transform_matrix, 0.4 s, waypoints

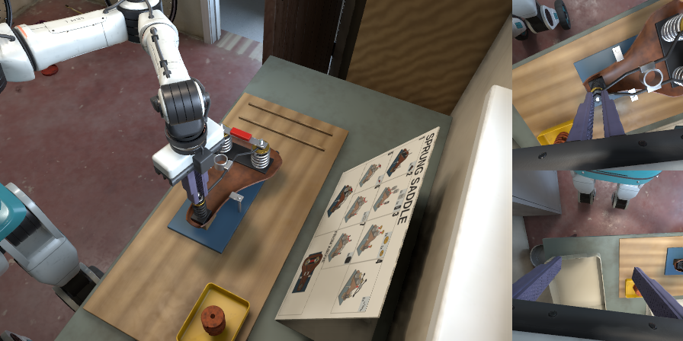R 342 -6 389, 0 0 -100, 0 100 0, 128. L 391 390 163, 0 0 -100, 7 100 0, 14. Base. Camera 746 100 870, -34 47 -81, 79 61 2
right matrix: -1.000 0.000 0.000 0.342 0.000 1.000 0.000 -0.006 0.000 0.000 -1.000 0.389; gripper: 0.128
left matrix: -0.998 0.068 0.003 0.391 0.068 0.998 -0.003 0.390 -0.003 -0.003 -1.000 0.163; gripper: 0.014
base: 0.000 0.000 0.000

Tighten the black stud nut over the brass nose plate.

left matrix: -0.530 0.848 0.002 0.390 0.848 0.530 -0.004 0.390 -0.005 0.000 -1.000 0.163; gripper: 0.000
